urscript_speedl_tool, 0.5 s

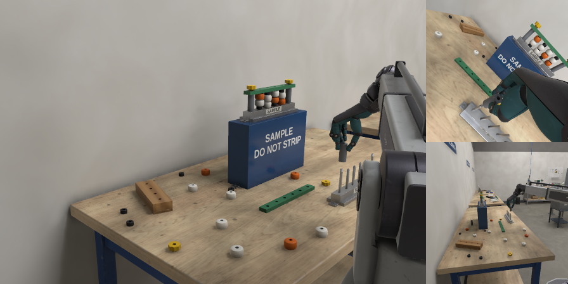R 390 345 1186, 0 100 0, -82 0 57, 15, tips 15 32 122, 21 62 123, 4 62 122, -12 58 120, -28 59 107. Base. Camera 526, 0 27 96, 100 0 0

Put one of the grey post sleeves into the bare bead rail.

speedl(in_tool([0.002, -0.003, 0.036, 0.01, 0.03, 0.00]), a=5)
rq_move(254)
set_thumb([0.000, 0.000, 0.000])
set_index([0.000, 0.000, 0.000])
set_middle([0.000, 0.000, 0.000])
set_ring([0.000, 0.000, 0.000])
set_little([0.000, 0.000, 0.000])
set_base([0.000, 0.000, 0.000])
